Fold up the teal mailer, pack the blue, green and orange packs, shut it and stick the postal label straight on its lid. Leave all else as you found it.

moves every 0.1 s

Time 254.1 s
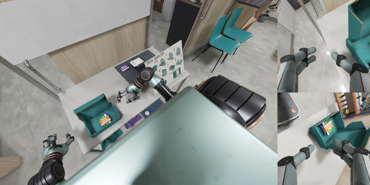C558 R485646324439574473424435493044t500469645i512530646m488530646e573626286 L403646274455562564589539525036t500527645i512474646m488474646e474622172 E465558

E617500
E626500
E620500
E599500
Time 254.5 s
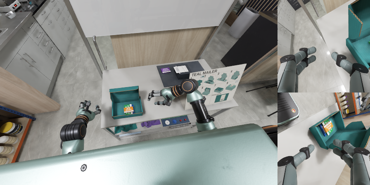C558 R532646322433574507431435532044t500469645i512530646m488530646e590626245 L436646319493562578589539478036t500527645i512474646m488474646e448622195 E495558

E565500
hold
hold
hold
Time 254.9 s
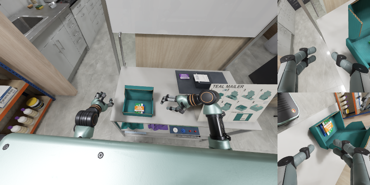C558 R547646316435574517437435543044t500469645i512530646m488530646e591626231 L451646329506562579584539463036t500527645i512474646m488474646e442622205 E504558

hold
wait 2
R500499502494503504500 L499502502496505495500
R500500505488506508500 L498506505493509491500
R498500508485506510500 L496508507491511490500
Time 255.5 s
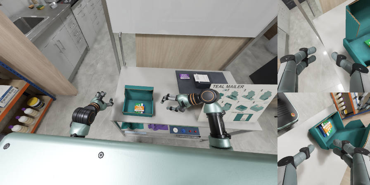C558 R547646318432572514443436551044t500469645i512530646m488530646e591626234 L451647330515565575584532456036t500527645i512474646m488474646e426622210 E504558

R498500508484506510500 L496508507490511489500
R500500506485507509500 L497507507490511489500
R501500505485507510500 L498507506491511489500
R502500505485507510500 L499507505491511489500
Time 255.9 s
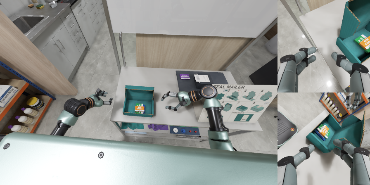C558 R547646320423563505458443570044t500469645i512530646m488530646e593626239 L451651333537570561579511439036t500527645i512474646m488474646e401615223 E504558

R501500506485507510500 L499506506491511489500
R500499506486506510500 L498506507491511489500
R500500506486506510500 L497507507490511489500
R500500506486507509500 L498507507491511489500
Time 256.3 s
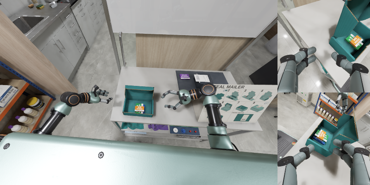C558 R547646323415553501471453583044t500469645i512530646m488530646e593625244 L451654335554570546570493429036t500527645i512474646m488474646e394612234 E504558

R500499506485507509500 L499507506491511489500
R499499506485507510500 L499507506491511489500
R499499506485507510500 L499507507491511489500
R499499506485507510500 L499507507491511490500
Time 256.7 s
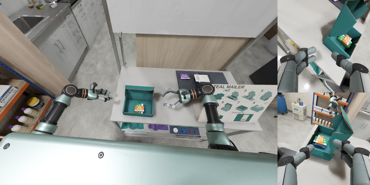C558 R546645326408539499488473596044t500469645i512530646m488530646e592625247 L450658339574564523552469420036t500527645i512474646m488474646e399616246 E504558

R499498507485506509500 L499508507491511490500
R498497507485505507500 L499508507491511490500
R497496509484504506500 L499508507491510490500
R496496511482503504500 L499508507491510490500
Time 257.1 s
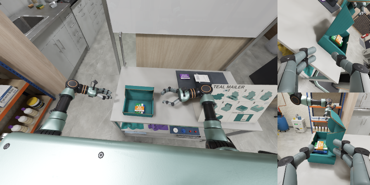C558 R545644330404528499497496600044t500469645i512530646m488530646e590624252 L450661341585552502532451419036t500527645i512474646m488474646e407618262 E504558

R495495511482503503500 L499507506491510491500
R494494512482502503500 L500504503494507494500
R494493512481502503500
R494492512481502502500
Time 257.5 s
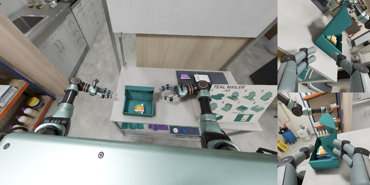C558 R542642335403522495500524597044t500469645i512530646m488530646e587623259 L450663343589543490519442421036t500527645i512474646m488474646e413617273 E504558

R494492512482502502500
R493492512482502502500
R494493513481502502500
R494493513481502503500
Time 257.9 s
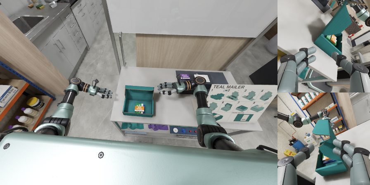C558 R540639341402518492502550586044t500469645i512530646m488530646e584620268 L450663343589544490519442421036t500527645i512474646m488474646e413617273 E504558

R491494512482502503500
R485494510485502502500
R476495508489502501500
R465497506494501501500
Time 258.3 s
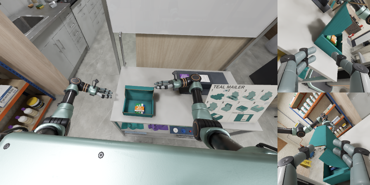C558 R535637345401513491502567574044t500469645i512530646m488530646e579619273 L450663343589544490520442421036t500527645i512474646m488474646e413617273 E504558

R455499504
R455502501
R460504499502500499500
R476503498
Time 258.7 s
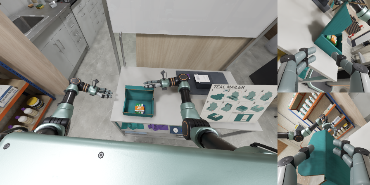C558 R516637347401512491501570572044t500469645i512530646m488530646e567620273 L450663343589544490520442421036t500527645i512474646m488474646e413617273 E504558

hold
hold
R502499499
hold
